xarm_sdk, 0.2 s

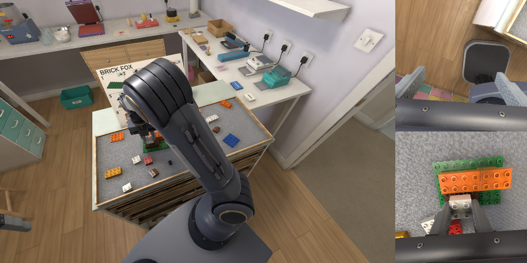R 485 -147 77, 0 0 -100, -45 -89 0, 30. L 328 291 234, 0 0 -100, 0 -100 0, 110. Base. Head -40 52. Camera 29 -48 661, 47 -40 -79, -65 -76 0
right.set_servo_cartesian([485.4, -146.8, 76.9, 179.7, 0.0, -26.7])
right.set_gripper_position(234)
left.set_servo_cartesian([327.9, 291.0, 233.9, 179.9, 0.1, 0.0])
left.set_gripper_position(850)
base.move(0.0, 0.0, 0.0)
head.move(-40.4, 52.2)

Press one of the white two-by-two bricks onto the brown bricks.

right.set_servo_cartesian([485.6, -147.7, 59.0, 179.7, 0.0, -26.7])
right.set_gripper_position(1)
left.set_servo_cartesian([328.1, 290.8, 233.9, 180.0, 0.1, 0.0])
base.move(0.0, -0.1, 0.0)
